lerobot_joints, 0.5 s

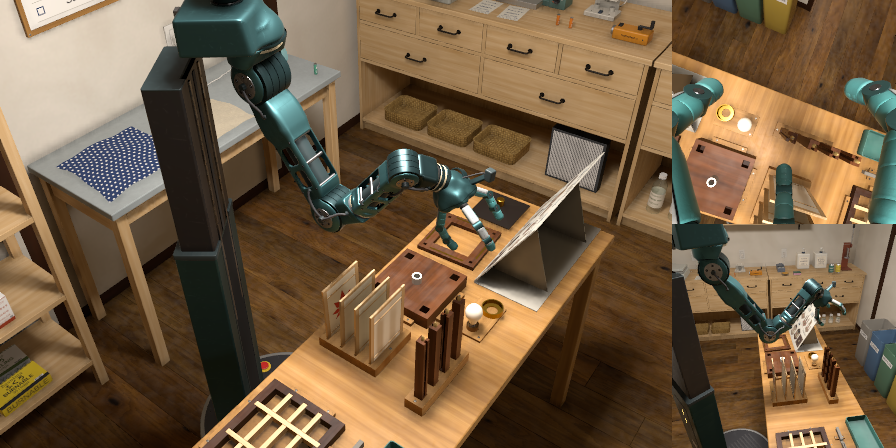R joints 34 27 115 45 -95 112, 557 -209 402, 52 -23 -82, -63 -75 -20, 118, tips 0 -68 152, 58 34 152, -58 34 152. Torso joints 845. Base. Camera 364 -1394 1407, -8 77 -63, 100 6 -5
{"j1.pos": 34.1, "j2.pos": 27.1, "j3.pos": 115.2, "j4.pos": 45.3, "j5.pos": -95.4, "j6.pos": 111.5, "grip.pos": 80, "thumb_x.pos": 0.0, "thumb_y.pos": -67.6, "thumb_z.pos": 152.4, "index_x.pos": 58.3, "index_y.pos": 33.6, "index_z.pos": 152.4, "middle_x.pos": -58.2, "middle_y.pos": 33.6, "middle_z.pos": 152.4, "t1.pos": 845.0, "forward.pos": 0.0, "left.pos": 0.0, "turn_left.pos": 0.0}

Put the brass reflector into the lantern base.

{"j1.pos": 34.1, "j2.pos": 27.1, "j3.pos": 115.2, "j4.pos": 45.1, "j5.pos": -95.3, "j6.pos": 111.6, "grip.pos": 80, "thumb_x.pos": 0.0, "thumb_y.pos": -68.0, "thumb_z.pos": 152.1, "index_x.pos": 58.6, "index_y.pos": 33.4, "index_z.pos": 152.7, "middle_x.pos": -58.6, "middle_y.pos": 33.4, "middle_z.pos": 152.8, "t1.pos": 845.0, "forward.pos": 0.0, "left.pos": 0.0, "turn_left.pos": 1.0}
